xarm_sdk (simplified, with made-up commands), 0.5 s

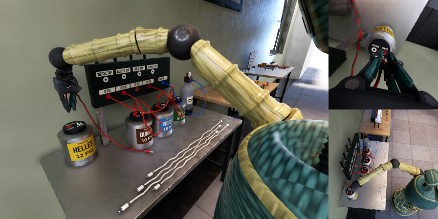R 912 191 353, 29 2 -96, -10 100 -1, 14. Base. Camera 81 315 638, 69 -61 -39, -66 -75 0
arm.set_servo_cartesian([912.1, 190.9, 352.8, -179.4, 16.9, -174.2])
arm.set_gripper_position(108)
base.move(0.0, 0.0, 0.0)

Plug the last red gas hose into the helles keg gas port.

arm.set_servo_cartesian([954.6, 195.3, 291.1, -179.6, 17.5, -174.4])
arm.set_gripper_position(3)
base.move(0.1, 0.0, 0.0)
